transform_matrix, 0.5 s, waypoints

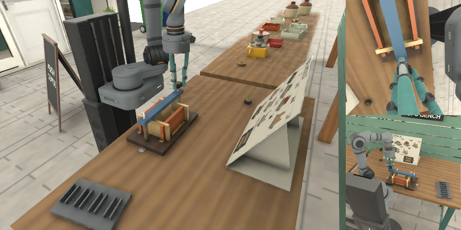R 330 8 155, 1 0 -100, -87 -49 -1, 33. Base. Camera 745 -683 546, -45 69 -56, 85 52 -4
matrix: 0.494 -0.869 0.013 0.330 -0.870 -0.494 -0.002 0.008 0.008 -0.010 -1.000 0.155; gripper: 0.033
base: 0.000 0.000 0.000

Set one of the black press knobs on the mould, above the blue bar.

matrix: 0.494 -0.870 0.014 0.330 -0.870 -0.494 -0.003 0.008 0.009 -0.011 -1.000 0.143; gripper: 0.023
